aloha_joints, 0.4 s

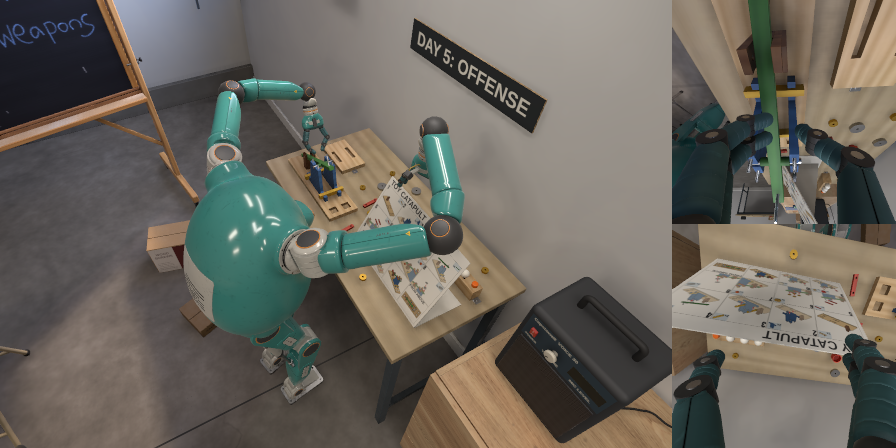R joints 110 73 -66 98 111 -106 -36, 453 -239 339, 0 0 -100, 0 100 0, 126, tips 0 -75 146, 12 74 147, -12 74 147. L joints 97 81 -92 82 -50 76 -6, 490 334 152, -12 -40 -91, 95 -32 2, 23, tips 0 20 145, 12 -20 146, -12 -20 147. Torso joints 462. Base. Camera -309 -760 1204, 42 51 -75, 77 -64 -1
[1.689, 1.413, -1.613, 1.429, -0.881, 1.327, -0.103, 0.18, 0.000, 0.020, 0.145, 0.012, -0.020, 0.146, -0.012, -0.020, 0.147, 1.925, 1.280, -1.156, 1.717, 1.935, -1.842, -0.633, 1.00, 0.000, -0.075, 0.146, 0.012, 0.074, 0.147, -0.012, 0.074, 0.147, 0.462, 0.000, 0.000, 0.000]

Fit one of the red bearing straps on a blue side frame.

[1.792, 1.189, -1.596, 1.316, -1.018, 1.364, -0.343, 0.21, 0.000, 0.022, 0.145, 0.012, -0.020, 0.146, -0.012, -0.021, 0.146, 1.932, 1.284, -1.153, 1.719, 1.937, -1.846, -0.630, 1.00, 0.000, -0.075, 0.146, 0.012, 0.074, 0.147, -0.012, 0.074, 0.147, 0.461, 0.000, 0.000, 0.000]
